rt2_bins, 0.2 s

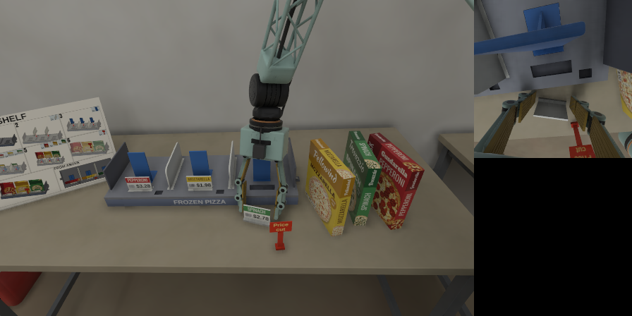R 508 -443 34, 8 29 -95, -97 26 0, 93. Base. Camera 494 153 625, 10 -82 -57, -100 -8 -6

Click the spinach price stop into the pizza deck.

0 128 128 128 128 128 128 113 128 128 128
